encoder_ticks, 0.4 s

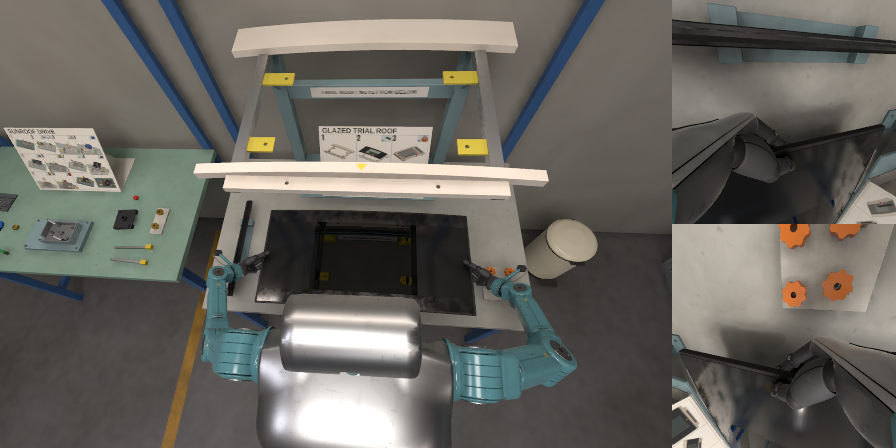R joints 11 53 -40 62 -40 39 -107, 438 -377 106, 68 73 -1, -2 -1 -100, 0, tips 18 42 123, 26 56 126, 6 55 126. L joints 4 32 7 60 -88 62 -94, 441 383 108, 68 -73 -1, 2 0 100, 0, tips 16 -46 123, 21 -59 126, 4 -59 127. Torso joints 466. Base. Camera -4 -25 1336, 43 11 -90, 8 -99 -8
2174,2655,1593,2750,1588,2494,832,0,18,42,123,26,56,126,6,55,126,2090,2417,2123,2727,1044,2755,973,0,16,-46,123,21,-59,126,4,-59,127,466,0,0,2048

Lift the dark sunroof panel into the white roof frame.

2130,2813,1604,2977,1606,2411,946,0,18,65,112,20,37,118,5,43,121,2002,2476,2175,2955,1033,2770,1152,0,18,-68,112,20,-37,117,5,-44,120,468,0,0,2048
